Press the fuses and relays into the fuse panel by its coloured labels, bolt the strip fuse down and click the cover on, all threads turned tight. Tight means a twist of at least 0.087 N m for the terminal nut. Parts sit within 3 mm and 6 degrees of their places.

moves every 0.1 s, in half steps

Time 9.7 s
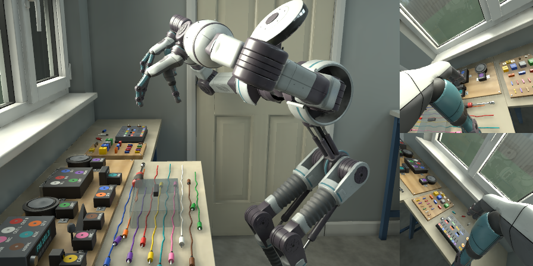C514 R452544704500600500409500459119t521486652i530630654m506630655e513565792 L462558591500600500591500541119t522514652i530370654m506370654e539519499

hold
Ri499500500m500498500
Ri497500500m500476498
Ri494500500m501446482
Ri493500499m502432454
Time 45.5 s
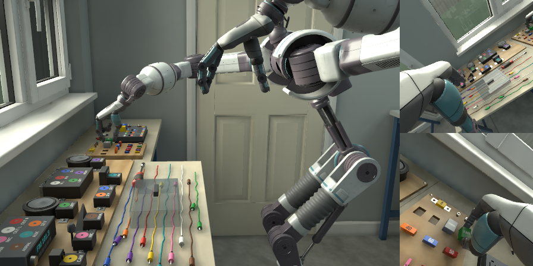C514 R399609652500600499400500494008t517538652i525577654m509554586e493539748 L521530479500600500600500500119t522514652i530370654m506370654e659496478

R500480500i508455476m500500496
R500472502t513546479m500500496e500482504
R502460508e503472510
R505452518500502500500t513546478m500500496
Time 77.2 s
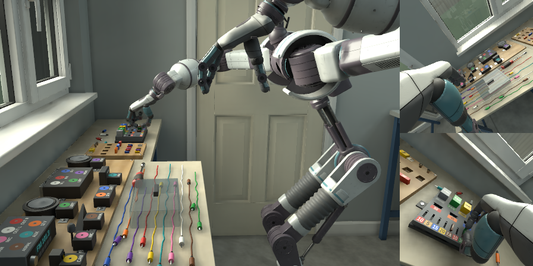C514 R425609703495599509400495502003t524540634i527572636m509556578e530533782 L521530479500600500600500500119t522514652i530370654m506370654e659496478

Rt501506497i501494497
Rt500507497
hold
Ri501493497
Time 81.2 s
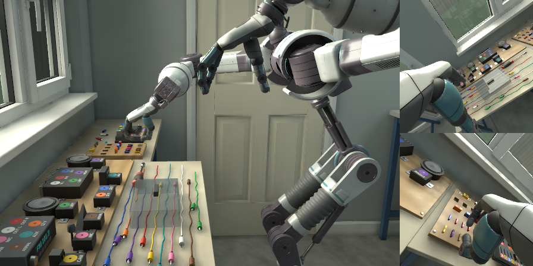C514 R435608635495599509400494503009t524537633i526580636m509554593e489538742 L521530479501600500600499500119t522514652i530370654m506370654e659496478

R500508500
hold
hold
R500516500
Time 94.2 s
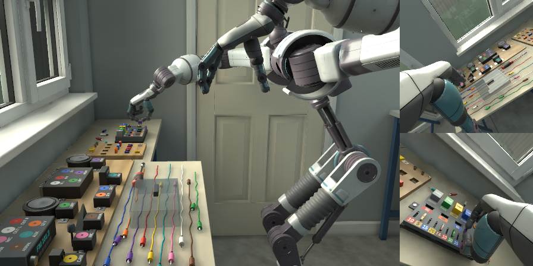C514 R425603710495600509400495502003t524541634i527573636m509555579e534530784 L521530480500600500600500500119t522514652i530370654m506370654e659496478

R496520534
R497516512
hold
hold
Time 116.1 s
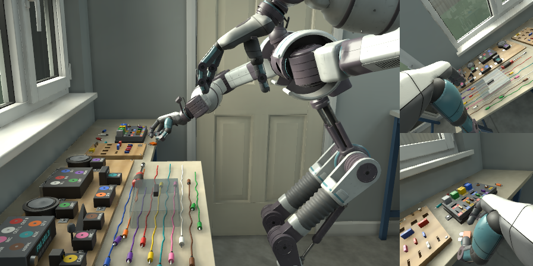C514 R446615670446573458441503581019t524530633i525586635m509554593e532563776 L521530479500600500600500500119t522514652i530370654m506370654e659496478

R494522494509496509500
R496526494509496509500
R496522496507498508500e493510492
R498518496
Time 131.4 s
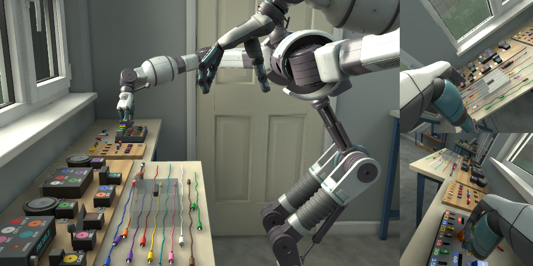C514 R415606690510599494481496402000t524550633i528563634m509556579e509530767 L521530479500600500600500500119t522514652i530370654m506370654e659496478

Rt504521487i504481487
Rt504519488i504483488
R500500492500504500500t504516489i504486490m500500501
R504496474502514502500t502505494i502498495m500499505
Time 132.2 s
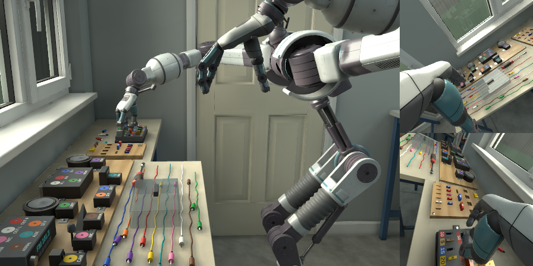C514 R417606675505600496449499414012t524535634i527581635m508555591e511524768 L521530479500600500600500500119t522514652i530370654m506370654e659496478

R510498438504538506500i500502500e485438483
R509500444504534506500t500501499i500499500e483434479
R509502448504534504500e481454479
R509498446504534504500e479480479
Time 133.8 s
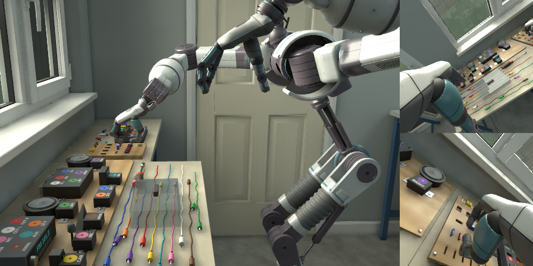C514 R424608629495599509400495502009t524537633i527579635m508555593e483527732 L521530480500600500600500500119t522514652i530370654m506370654e659496478

R500500498
hold
hold
hold
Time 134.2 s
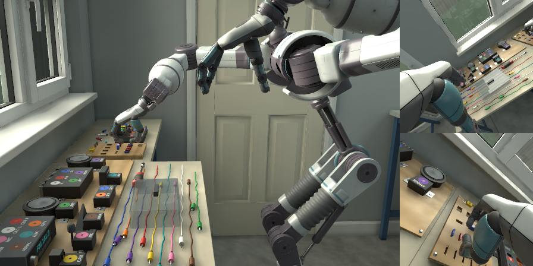C514 R424608628495599509400495502009t524537633i527579635m508555593e483527732 L521530479500600500600500500119t522514652i530370654m506370654e659496478

R500500500
R500500498
hold
hold
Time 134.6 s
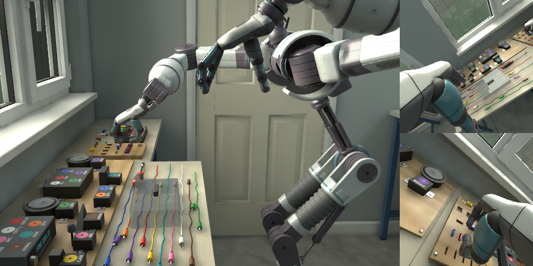C514 R424608628495599509400495502009t524537633i527579635m508555593e483527732 L521530479500600500600500500119t522514652i530370654m506370654e659496478

hold
R500516500
R500532500
R500538502e498518494
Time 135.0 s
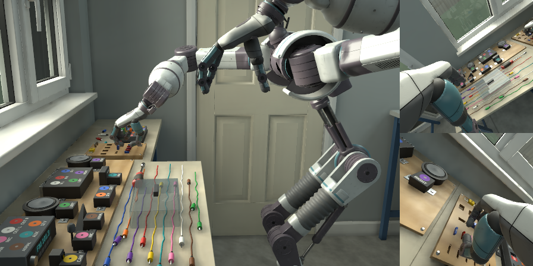C514 R425612628495599509400495502009t524537633i527579635m508555593e482529731 L521530479500600500600500500119t522514652i530370654m506370654e659496478

R500532502e498512494
R500518500
hold
hold
hold
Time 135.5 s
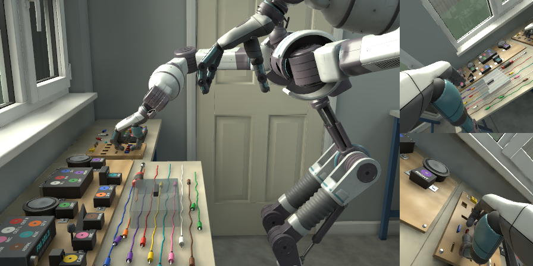C514 R424615628495599509400495502009t524537633i527579635m508555593e482530731 L521530479500600500600500500119t522514652i530370654m506370654e659496478

hold
R500500502
hold
R500500502
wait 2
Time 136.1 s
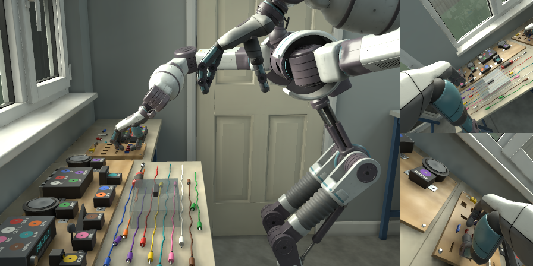C514 R424615628495599509400495502009t524537633i527579635m508555593e482530731 L521530479500600500600500500119t522514652i530370654m506370654e659496478

hold
Rt500502500i500496500
R500500502t500504500i500495500
Ri500495500
R500500504t500503500i500495500
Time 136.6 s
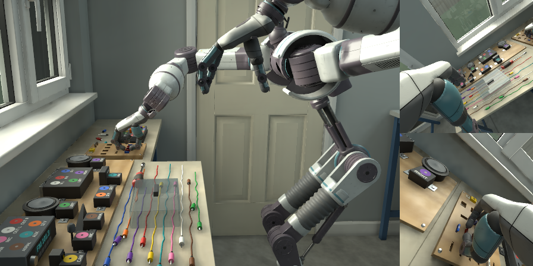C514 R424615629495599509400495502004t524540633i527574636m508555593e483530731 L521530479500600500600500500119t522514652i530370654m506370654e659496478

Rt500498500i500495500
R500500502i501495500
R500502502t501502499i501497498m500500499
R500502502t501504498m501500497
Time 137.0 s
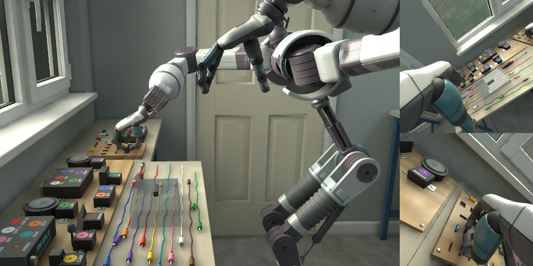C514 R424615629495599509400495502004t524538633i527572636m508555592e483530732 L521530479500600500600500500119t522514652i530370654m506370654e659496478

R502496502t500506499i500496498m501500496
R502490502m500500496
R500482500m500500496
R500476502t501506497i501494497m500500497
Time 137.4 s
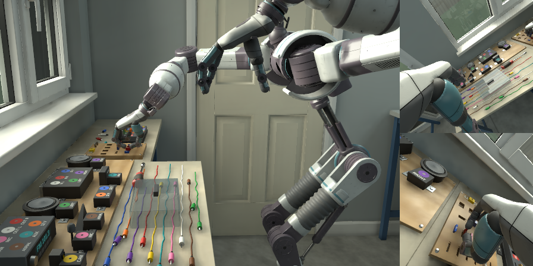C514 R424613629495599509400495502003t524539634i527572636m509555587e483530732 L521530479500600500600500500119t522514652i530370654m506370654e659496478

R500460508t501507497m500500497e503472508
R501448518t501508497i501493497m500500497
R503454548
R503472580t501509496i501492496m500500498e542484571
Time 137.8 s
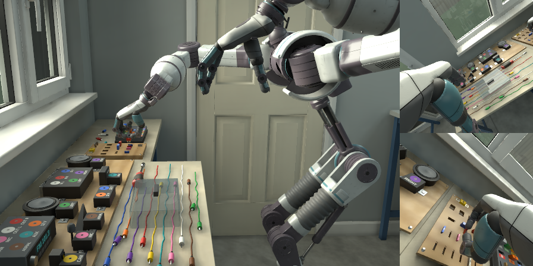C514 R425604637495599509400495502003t524540634i527572636m509555584e486524738 L521531479500600500600500500119t522514652i530370654m506370654e659496478

R504488600e553486581
R503498606t502510495i502491495m500500498e559494582
R503500606e563496580
R506502605t501511495i502490495m500501497e565496576
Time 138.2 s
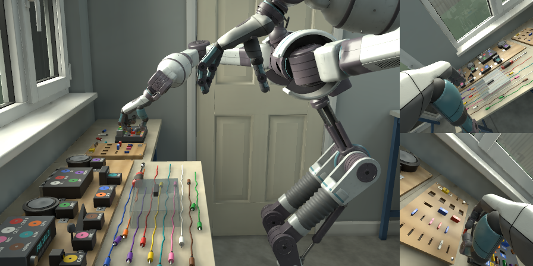C514 R426603659495599509400495502003t524540634i527572636m509555582e498522756 L521530480500600500600500500119t522514652i530370654m506370654e659496478

R506500601e566496570
R504502592e562498562
R504512562
R502520530i502489494m500500498
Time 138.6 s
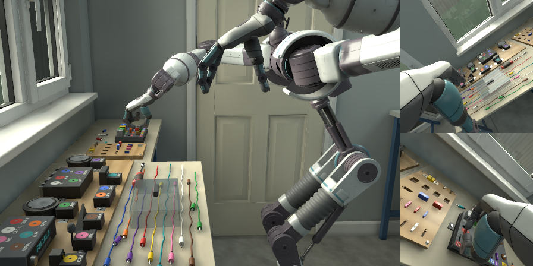C514 R427604676495600508400495502003t523540634i527572636m509556580e511522768 L521530480500600500600500500119t522514652i530370654m506370654e659496478

R499516510
hold
hold
hold
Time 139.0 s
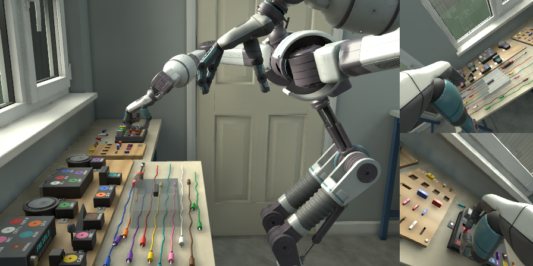C514 R426606676495599509400495502003t523540634i527572636m509556578e511523769 L521530479500600500600500500119t522514652i530370654m506370654e659496478

R500510500
R500520498
R500520498
R500514500
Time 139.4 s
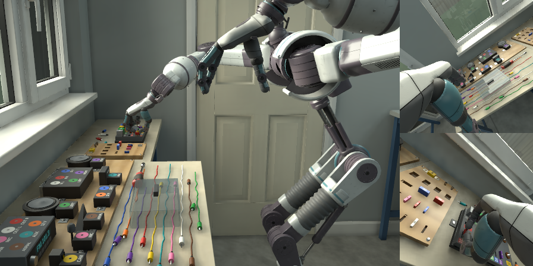C514 R426609676495599509400495502003t523540634i527572636m509556578e511525769 L521530479500600500600500500119t522514652i530370654m506370654e659496478

R500508500
hold
hold
hold
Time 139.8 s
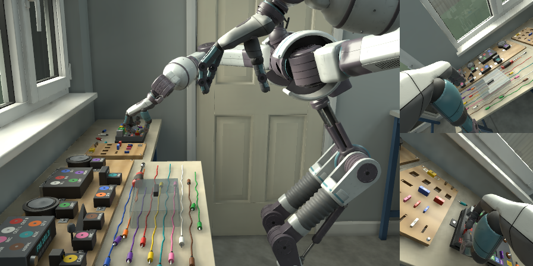C514 R426609676495599509400495502003t523540634i527572636m509556578e511525769 L521530479500600500600500500119t522514652i530370654m506370654e659496478

R500508502t503515493i503486493
R500512502i503486492
R500514502t503516492
R502518502t502516492
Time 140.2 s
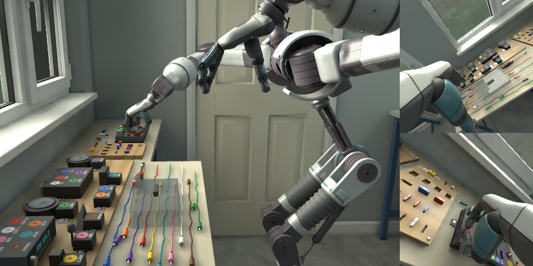C514 R426610676495599509400495502003t524540634i528572636m509556578e511526769 L521530479500600500600500500119t522514652i530370654m506370654e659496478

R502520502
R500524504
R500526504e496504496
R500528504
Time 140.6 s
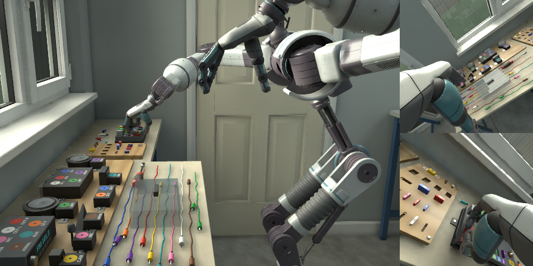C514 R426611677495599508400494502004t524540633i528572635m509556578e511526769 L521530479500600500600500500119t522514652i530370654m506370654e659496478

hold
R500520502
R500510500
R500498498
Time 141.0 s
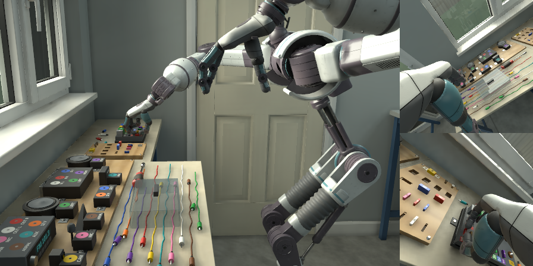C514 R426611677495600508400495502003t524540633i528572636m509556578e511526769 L521530479500600500600500500119t522514652i530370654m506370654e659496478

R500498498
R500498498
hold
hold
R500498500t502512495i502488494
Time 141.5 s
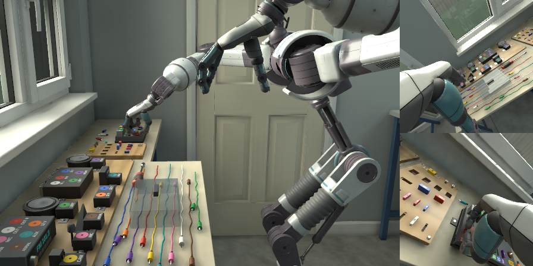C514 R426611677495599509400495502003t524540634i528572636m509556578e511526769 L521530480500600500600500500119t522514652i530370654m506370654e659496478

R500496500t500504498i500496498
R500492498t500499500i500501500
R500488498
R500478498t500498500i500502500
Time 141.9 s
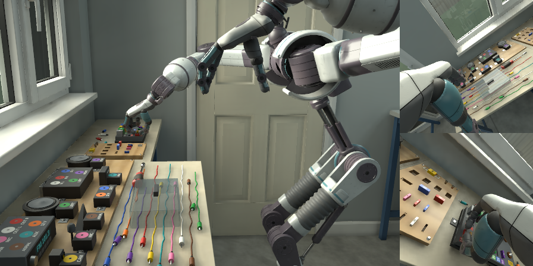C514 R426610676495599509400495502004t524540634i527573636m509556578e511526769 L521530480501600500600499500119t522514652i530370654m506370654e659496478

R502476496t500498500i499504500m500499503
R501476480t500495500i499507500m500500507e487484487
R499476456t500497499i499505499m500501508e472484474
R495484424t500499499m500500507e447490449
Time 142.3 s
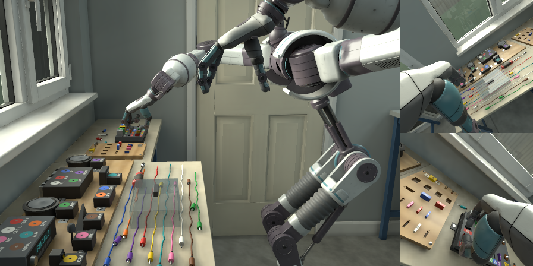C514 R426604672495599509400495502011t523536634i527579636m509555584e508523766 L521530480500600500600500500119t522514652i530370654m506370654e659496478

R496498398t501501500m500500507e430500428
R495502385m500499506e427502419
R495500385e429508411
R497500388e435510412
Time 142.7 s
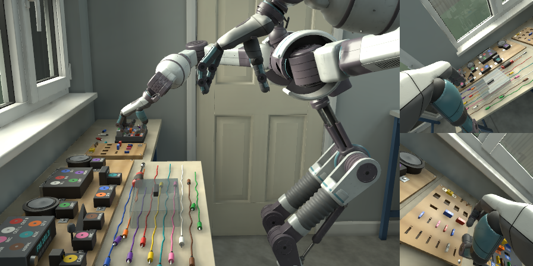C514 R425604649495599509400495502010t524537633i526579635m509555592e494523750 L521530479501600500600499500119t522514652i530370654m506370654e659496478

R497500390e440506408
R497500394e446504408
R498502402e455506417
R498516434m500500501e472512442
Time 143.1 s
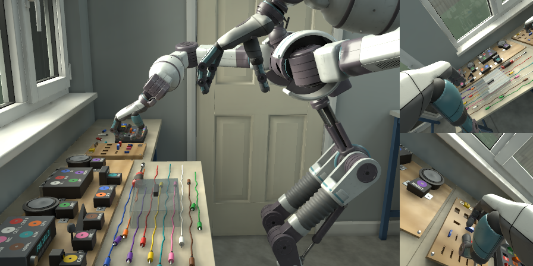C514 R425604626495599509400495502010t524537633i526579635m509555592e482524730 L521530479501600500600499500119t522514652i530370654m506370654e659496478

R498526468
R500520492
hold
hold
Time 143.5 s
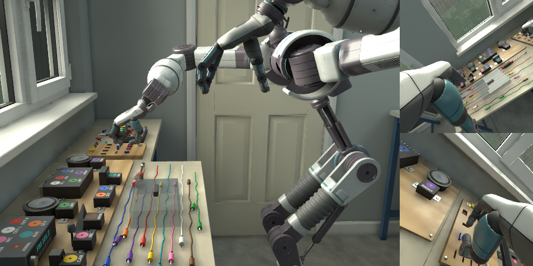C514 R425608622495599509400495502009t524537634i526579635m509555593e480527726 L521530480501600500600499500119t522514652i530370654m506370654e659496478

R500500500
R500504500
R500516500
R500530502
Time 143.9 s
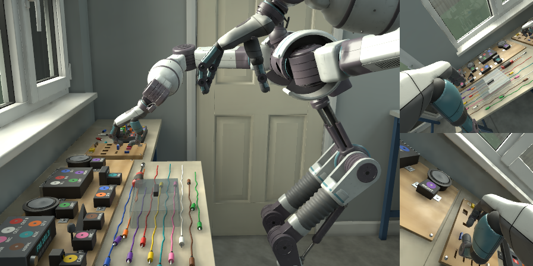C514 R425609622495599509400495502009t524537634i526579635m509555593e480528726 L521530479500600500600500500119t522514652i530370654m506370654e659496478

R498536502
R498532500e498514494
R500518498
hold
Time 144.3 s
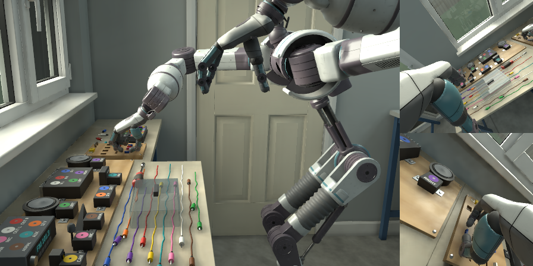C514 R425615622495599509400495502009t524537634i526579635m509555593e480531725 L521530479500600500600500500119t522514652i530370654m506370654e659496478

hold
hold
R500502502t500501500i500498500
Rt500505500i501495500
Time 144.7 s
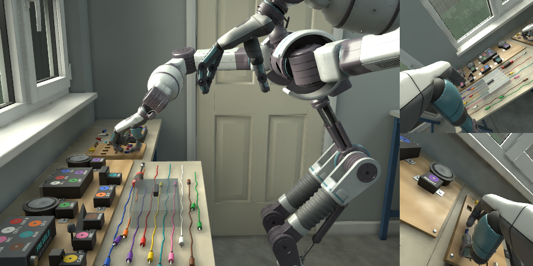C514 R425616622495599509400495502009t524537634i526578635m509555593e480531725 L521530479500600500600500500119t522514652i530370654m506370654e659496478

R500500504
Ri501495500
Rt500498500i500495500
R500502502t500498500i499500500
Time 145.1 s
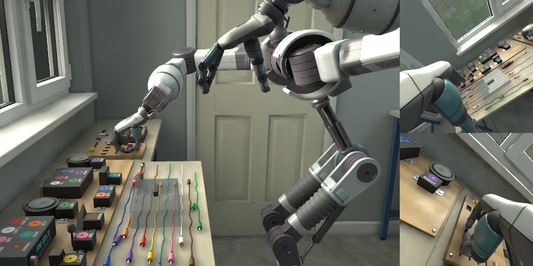C514 R425615622495599509400495502004t524539634i527573636m509555593e480531726 L521530479500600500600500500119t522514652i530370654m506370654e659496478

R500502504t500502498i500497498m500500499
R500500504t500504498m500499496
R500496502i501497499
R500490500t500504499m500500496
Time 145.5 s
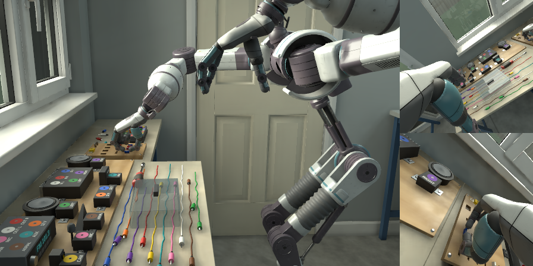C514 R425615623495599509400495502003t524540633i527573635m509554590e480531727 L521530480500600500600500500119t522514652i530370654m506370654e659496478

R500482500i501496499m500500497
R500474500t501505499i501495498m500500497
R500460508t501506498i501494497m500500497e503474510
R501448522e509464521
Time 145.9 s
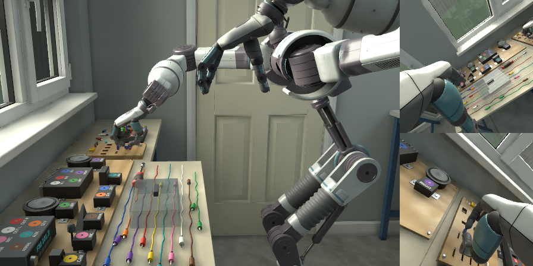C514 R425608624495599509400495502003t524540634i527573635m509554586e481528728 L521530479501600500600499500119t522514652i530370654m506370654e659496478

R501456554t501508497i501493497m500501497e525468552
R503474586e540484573
R503490606500502500500t501509496i501492496m500500497e552490591
R503498610e557494588
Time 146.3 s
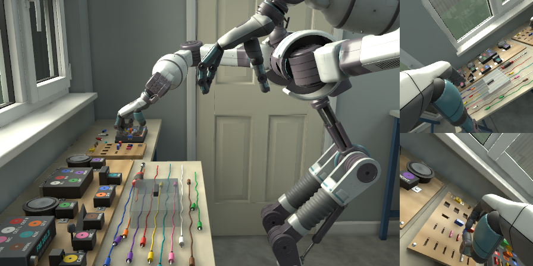C514 R425603643495599509400494502003t524540634i527573636m509555583e489523742 L521530480500600500600500500119t522514652i530370654m506370654e659496478

R501500612t501510496i501490495m500500497e563494588
R501498610e567496584
R503500610e569498578
R503500610t501511495i502489495m500501498e573496577
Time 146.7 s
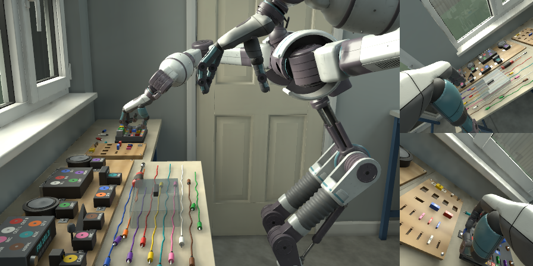C514 R425603667495599509400494502003t524540634i527572636m509555580e503522761 L521530479500600500600500500119t522514652i530370654m506370654e659496478

R503502608e574498571
R504502598e570500562
R502512566e548504541
R500520534
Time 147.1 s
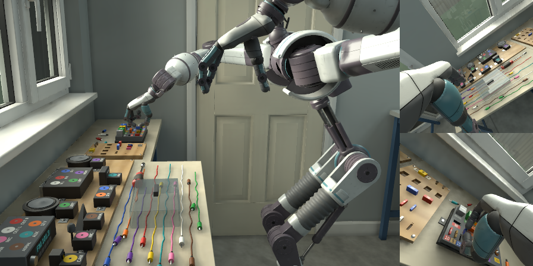C514 R426605685495599509400494502003t524540634i527572636m509556579e516522773 L521530480500600500600500500119t522514652i530370654m506370654e659496478

R499514512
hold
hold
hold
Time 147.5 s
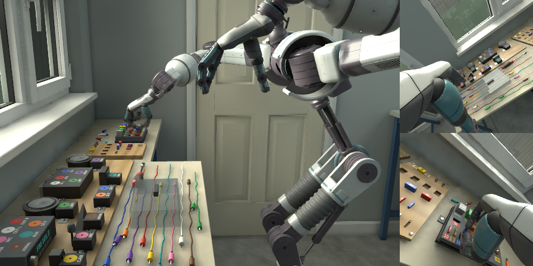C514 R426606685495599509400495503003t524540634i527572636m509556579e517523774 L521530479500600500600500500119t522514652i530370654m506370654e659496478

R500512500
R500520500
R500522500
R498514502
